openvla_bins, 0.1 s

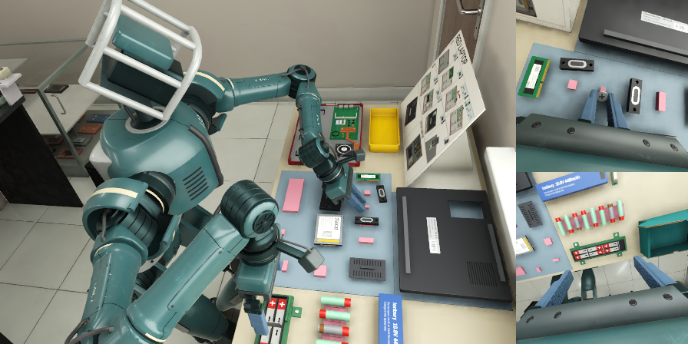R 18 203 700, 14 74 66, -21 67 -71, 110. L 275 86 1135, 66 64 40, -22 67 -71, 18. Base. Camera 866, -15 -74 -66

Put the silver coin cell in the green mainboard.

128 128 128 128 128 128 255 127 122 124 129 129 129 32 128 128 128
